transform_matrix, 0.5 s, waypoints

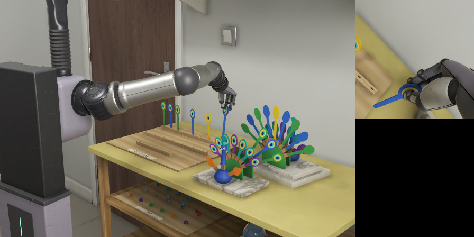R 587 -322 186, 4 5 -100, 98 -19 3, 0, tips 13 35 103, 20 43 105, 6 44 104, -8 34 49. Base. Camera -975 -1233 660, 78 57 -27, 59 -81 -1
matrix: 0.185 0.982 0.043 0.587 0.981 -0.187 0.048 -0.322 0.055 0.034 -0.998 0.186; gripper: 0.000; thumb: 0.013 0.035 0.103; index: 0.020 0.043 0.105; middle: 0.006 0.044 0.104; ring: -0.008 0.034 0.049
base: 0.000 0.000 0.000

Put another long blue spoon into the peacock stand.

matrix: 0.174 0.981 0.086 0.500 0.971 -0.186 0.153 -0.430 0.166 0.057 -0.984 0.235; thumb: 0.018 0.069 0.081; index: 0.014 0.023 0.094; middle: 0.003 0.027 0.094; ring: -0.009 0.035 0.047
